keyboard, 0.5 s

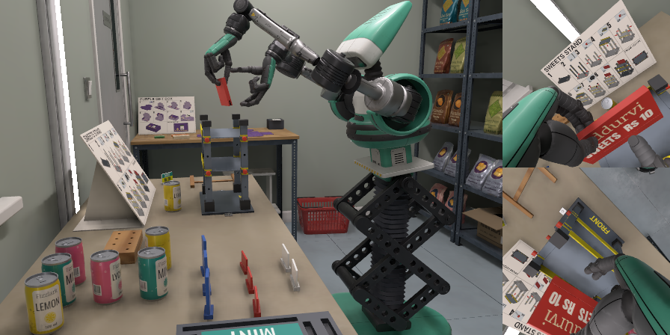R -39 33 1453, -94 27 -21, 28 96 1, 96, tips 15 -9 124, 24 103 125, 6 102 125, -10 40 66, -21 39 60. L -92 12 1386, 14 99 0, 98 -14 17, 6, tips 15 -36 124, 23 -58 125, 6 -57 125, -10 -42 56, -22 -42 51. Base. Camera 1229, 0 20 98, 100 2 0

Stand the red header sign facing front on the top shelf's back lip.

R> a7 r10 w52 L> a32 f10 w4 k3 e4 j13 x6 thumb -2 0 1
